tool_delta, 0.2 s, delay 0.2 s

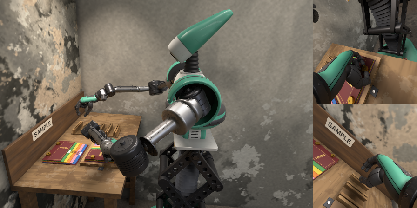R -414 501 1108, -33 94 -5, -93 -34 -13, 21, tips 15 29 125, 24 65 125, 6 65 125, -10 40 66, -21 39 60. L -177 612 831, -1 100 -1, -66 -1 -76, 13, tips 18 -27 107, 18 -66 108, 7 -44 67, -10 -43 59, -22 -39 53. Base. Camera 1500, 2 35 94, 100 -6 0

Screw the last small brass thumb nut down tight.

R500500500500500500501t500500500i500500500m500500500r500500500l500500500 L501503500501499407499t499500500i500501500m500501505r500502507l500499505 B500500500
